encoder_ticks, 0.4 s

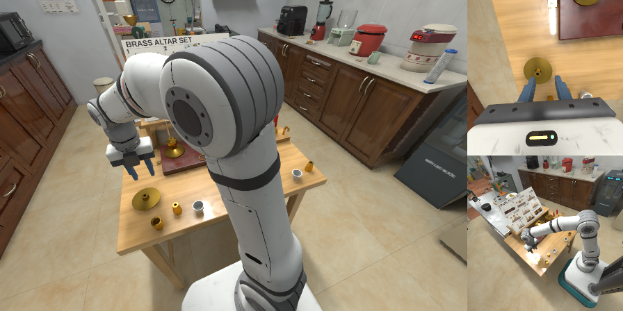R joints -30 12 105 0 64 32, 465 232 112, 0 -1 -100, -3 -100 1, 40. Torso joints 273. Base. Head -23 43. Camera 0 118 550, 67 -29 -68, -39 -92 0
1707,2183,3238,2044,2772,2413,40,273,0,0,2048,1786,2537

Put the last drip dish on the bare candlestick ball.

1669,2213,3287,2048,2692,2449,40,273,0,0,2048,1786,2538
